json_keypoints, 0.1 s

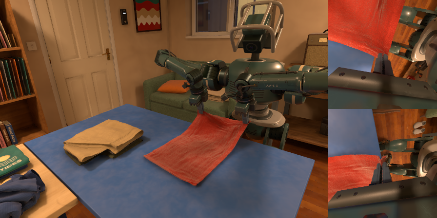R 279 -162 886, -33 -2 -94, -94 -5 33, 4. L 264 64 884, -33 -1 -94, -94 -5 33, 3. Base. Camera 1146 369 1311, -68 -63 -37, -66 75 -6
{"right": {"points": [318.9, -159.7, 998.9, 290.5, -161.1, 881.7, 268.0, -162.2, 889.6]}, "left": {"points": [303.5, 65.5, 997.0, 253.4, 63.7, 887.4, 275.0, 64.8, 879.9]}, "base": [0.0, 0.0, 0.000]}

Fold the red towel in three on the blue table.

{"right": {"points": [318.8, -160.1, 998.2, 287.7, -161.6, 881.8, 268.1, -162.6, 889.0]}, "left": {"points": [303.7, 65.8, 996.7, 251.6, 63.7, 887.8, 276.1, 64.9, 879.2]}}
